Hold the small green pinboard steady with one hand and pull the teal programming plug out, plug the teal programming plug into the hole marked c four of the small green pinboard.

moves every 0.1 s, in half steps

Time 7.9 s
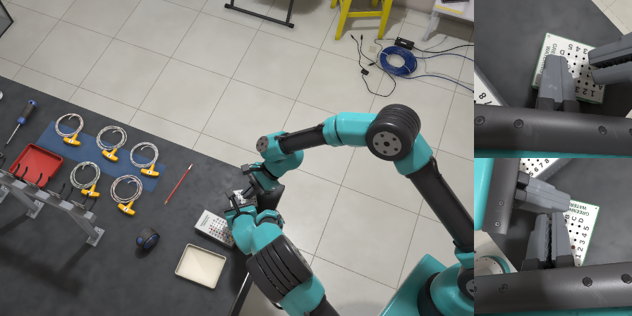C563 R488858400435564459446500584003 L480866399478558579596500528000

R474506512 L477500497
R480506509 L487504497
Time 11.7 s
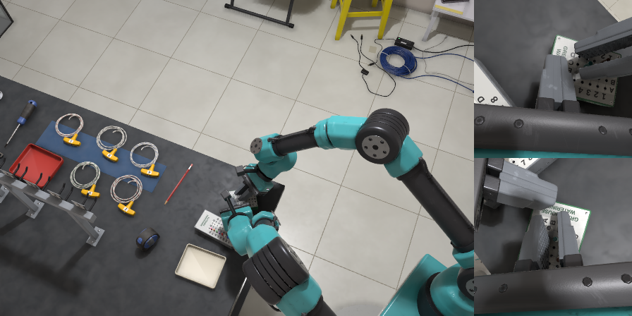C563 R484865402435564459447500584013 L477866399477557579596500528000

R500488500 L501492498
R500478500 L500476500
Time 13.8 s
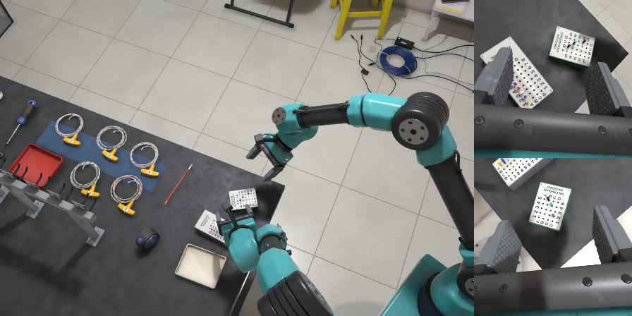C563 R498839414435564459447500585080 L480841379477557579596500528080

done
